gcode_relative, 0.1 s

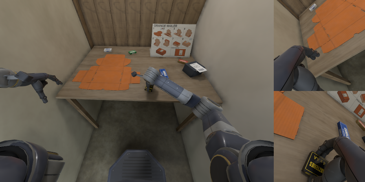R 575 -91 18, 0 0 -100, 95 -32 0, 48, tips 15 15 124, 24 78 125, 6 78 125, -10 40 63, -21 39 57. L 406 427 172, 0 0 -100, -100 0 0, 96, tips 15 12 123, 23 -106 124, 6 -106 125, -10 -40 66, -21 -39 60. Base. Head 0 50. Camera 110 1 525, 64 0 -77, 0 -100 0

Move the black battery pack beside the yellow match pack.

T1 G91 G1 X0.0 Y0.0 Z0.0 A0.0 B0.0 C0.0 S33.2
T1 M100 (ring) 0.0 -0.1 -1.0
